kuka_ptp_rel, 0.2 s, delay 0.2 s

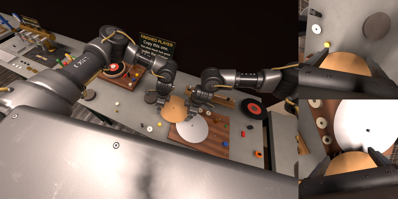R joints 81 22 -110 109 -69 -16 88, 434 -150 126, 1 1 -100, -100 3 -1, 110. L joints 83 1 -112 94 -68 -9 91, 439 22 125, -1 0 -100, 100 -3 -1, 110. Torso joints 874. Base. Camera 115 16 752, 47 12 -87, 25 -97 0

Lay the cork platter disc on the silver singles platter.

R: PTP_REL {A1 0.54, A2 6.22, A3 -0.33, A4 5.76, A5 -0.30, A6 -1.15, A7 -0.46}
L: PTP_REL {A1 -0.02, A2 -5.09, A3 1.34, A4 -1.76, A5 -1.76, A6 0.60, A7 2.93}
